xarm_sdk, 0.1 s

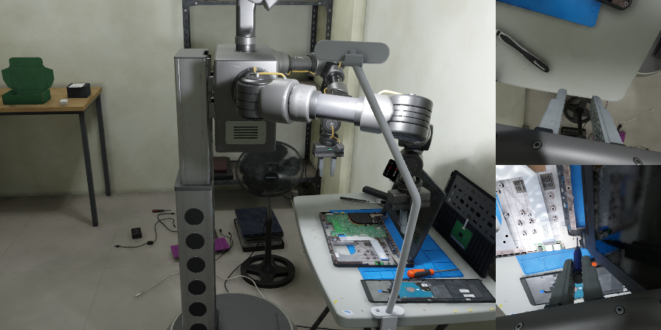R 522 -252 124, 6 -8 -100, 99 8 5, 11. L 372 216 115, 0 0 -100, -100 -5 0, 33. Base. Camera 0 -1473 803, 4 93 -36, 100 -4 1
right.set_servo_cartesian([522.3, -251.7, 124.1, 176.8, 4.7, 94.5])
right.set_gripper_position(86)
left.set_servo_cartesian([372.3, 215.7, 115.0, 179.9, 0.0, -87.2])
left.set_gripper_position(256)
base.move(0.0, 0.0, 0.0)

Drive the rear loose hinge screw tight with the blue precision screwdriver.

right.set_servo_cartesian([521.2, -251.6, 121.9, 176.5, 3.3, 69.0])
right.set_gripper_position(2)
left.set_servo_cartesian([372.5, 215.5, 115.0, 179.9, 0.0, -87.2])
